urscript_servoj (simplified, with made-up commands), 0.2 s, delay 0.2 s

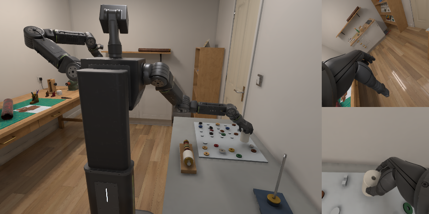R joints 44 18 93 73 -39 -45 30, 313 -749 108, 39 -19 -90, -44 -90 0, 30, tips 12 10 104, 12 68 105, 5 37 56, -8 34 50, -18 33 45. L joints -8 121 30 125 98 -62 52, 443 265 485, 0 0 -100, -100 0 0, 81, tips 13 10 103, 18 -89 104, 3 -89 105, -11 -90 102, -24 -88 86. Torso joints 833. Base. Camera -825 -333 626, 94 12 -31, 13 -99 2
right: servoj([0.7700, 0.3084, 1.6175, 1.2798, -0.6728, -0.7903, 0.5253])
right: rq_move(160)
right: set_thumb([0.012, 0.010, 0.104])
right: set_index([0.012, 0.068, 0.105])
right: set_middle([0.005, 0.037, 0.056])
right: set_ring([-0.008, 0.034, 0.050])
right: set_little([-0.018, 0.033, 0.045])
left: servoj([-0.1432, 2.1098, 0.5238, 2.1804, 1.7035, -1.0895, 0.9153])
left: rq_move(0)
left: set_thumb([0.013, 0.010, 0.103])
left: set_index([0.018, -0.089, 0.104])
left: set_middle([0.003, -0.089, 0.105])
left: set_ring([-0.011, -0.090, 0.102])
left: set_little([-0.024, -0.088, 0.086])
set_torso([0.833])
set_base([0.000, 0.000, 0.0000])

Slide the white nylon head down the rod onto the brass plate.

right: servoj([0.8382, 0.3730, 1.6320, 1.4928, -0.7924, -0.9571, 0.5704])
right: rq_move(208)
right: set_thumb([0.014, 0.029, 0.101])
right: set_index([0.014, 0.050, 0.102])
right: set_middle([0.005, 0.038, 0.053])
right: set_ring([-0.008, 0.034, 0.049])
right: set_little([-0.018, 0.034, 0.043])
left: servoj([-0.1427, 2.1086, 0.5232, 2.1806, 1.7032, -1.0897, 0.9146])
